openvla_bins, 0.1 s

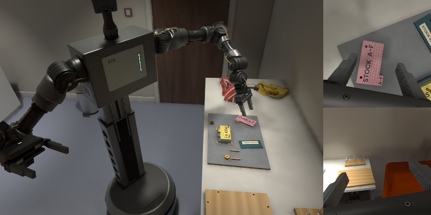R -317 150 628, 93 22 -28, -34 34 -87, 110. L 503 20 1305, 36 89 27, -71 45 -54, 71. Base. Camera 1778, -7 -80 -60

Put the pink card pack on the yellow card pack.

128 128 128 128 128 128 255 129 134 133 128 127 127 164 128 128 128
